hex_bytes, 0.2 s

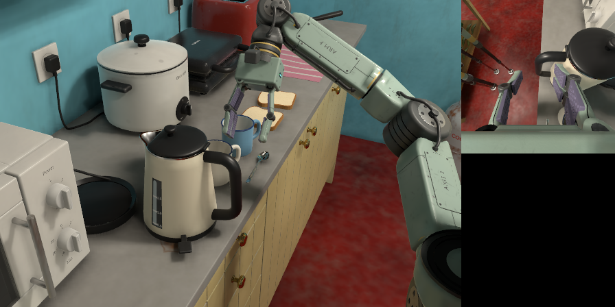R 38 467 803, -21 74 -64, -94 4 35, 58. Camera 681, 1 54 84, 100 -2 0

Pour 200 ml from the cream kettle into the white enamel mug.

7F680A8EC8008008008B1
